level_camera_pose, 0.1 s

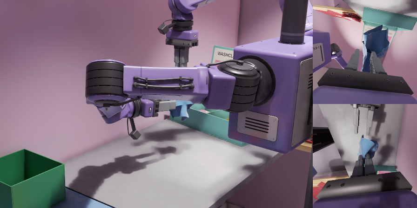R 87 304 1435, 0 100 0, -82 0 57, 9. L 45 411 1378, 79 9 61, -61 0 79, 34. Base. Camera 625, 1 29 96, 100 -2 0
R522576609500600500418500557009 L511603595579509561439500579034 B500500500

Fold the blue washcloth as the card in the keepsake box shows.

R522576609500600500418500557005 L512603596
